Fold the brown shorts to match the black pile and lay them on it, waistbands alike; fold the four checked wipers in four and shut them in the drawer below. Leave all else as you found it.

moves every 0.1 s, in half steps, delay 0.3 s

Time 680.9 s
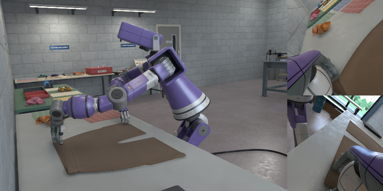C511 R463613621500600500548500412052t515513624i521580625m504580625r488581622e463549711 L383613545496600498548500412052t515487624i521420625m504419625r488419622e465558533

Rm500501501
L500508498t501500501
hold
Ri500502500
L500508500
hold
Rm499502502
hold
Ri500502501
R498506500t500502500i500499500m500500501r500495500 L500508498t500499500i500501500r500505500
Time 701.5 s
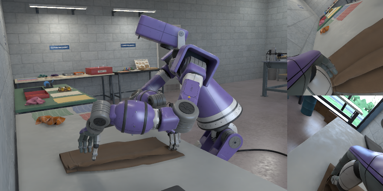C511 R529608498500600500548500412000t515546621i518559625m504556624r488553622e491570588 L445597464487599500551507415054t515488624i521419625m504419625r487418622e532559450

L516498527489502489500t500502500i500498500m500498500r500498500
L518502531491502489500t500507500i500493500m500493500r500493500
L518504533493502490500t500502500i500498500m500498500r500498500
L516506535493502492500t500507500i500493500m500493500r500493500
L516508537493502492500t500503500i500498500m500497500r500497500
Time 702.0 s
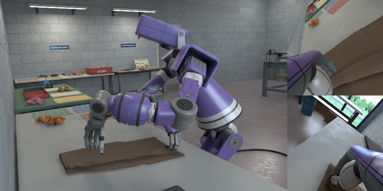C511 R529608498500600500548500412000t515546621i518559625m504556624r488553622e491570588 L450595471500599487551488415066t515494624i521413626m504413626r487412622e531558450

L516510537493500490500t500507500i500493500m500493500r500493499
L514512533491500491500t500503500i500497500m500497500r500497499
L512512529491502491500t500507500i500493500m500493500r500493500
L510514525493502492500t500503500i500497500m500497500r500497500
L509516517495502492500t500507499i500494499m500492500r500494500
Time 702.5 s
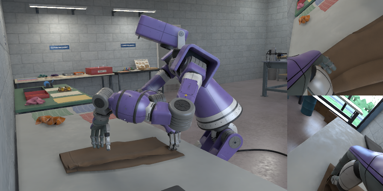C511 R529608498500600500548500412000t515546621i518559625m504556624r488553622e491570588 L455597480509597479548477415083t515502624i521404626m504404626r487403622e529559451

L509520509t500506499i500495499r500494500
L506524504498500498500t500505499
R500502500 L506528502
L504524502
L502520500
